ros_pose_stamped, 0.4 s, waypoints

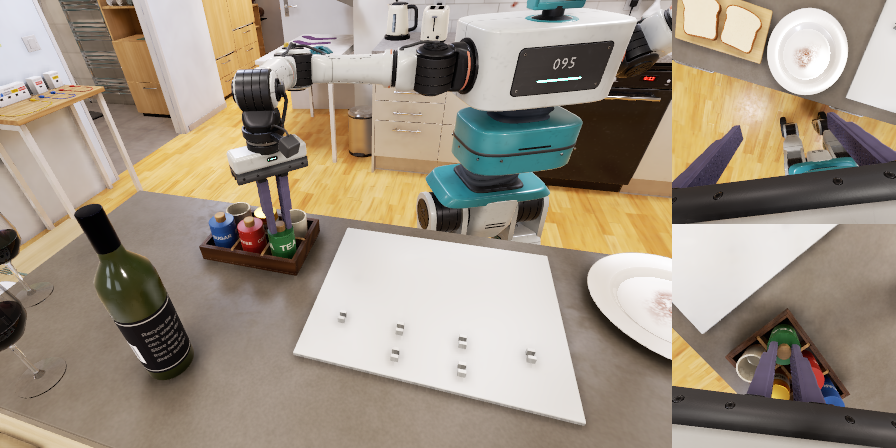R 277 -613 1017, 1 -1 -100, 34 -94 1, 20. L 420 132 1236, 0 0 -100, 0 -100 0, 128. Base. Camera 866 -566 1445, -79 9 -60, 14 99 -5
right_pose: {position: {x: 0.2772, y: -0.6134, z: 1.0166}, orientation: {x: 0.985, y: 0.174, z: 0.002, w: 0.003}}
right_gripper: {position: 0.0198}
left_pose: {position: {x: 0.4199, y: 0.1324, z: 1.2356}, orientation: {x: 1.000, y: 0.000, z: 0.001, w: 0.001}}
left_gripper: {position: 0.1280}
base: {forward: 0.0000, left: 0.0000, turn_left: 0.000}

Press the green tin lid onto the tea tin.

right_pose: {position: {x: 0.2772, y: -0.6135, z: 0.9984}, orientation: {x: 0.985, y: 0.174, z: 0.001, w: 0.001}}
right_gripper: {position: 0.0098}
left_pose: {position: {x: 0.4207, y: 0.1312, z: 1.2353}, orientation: {x: 1.000, y: 0.000, z: 0.000, w: 0.000}}
base: {forward: 0.0000, left: 0.0001, turn_left: 0.000}
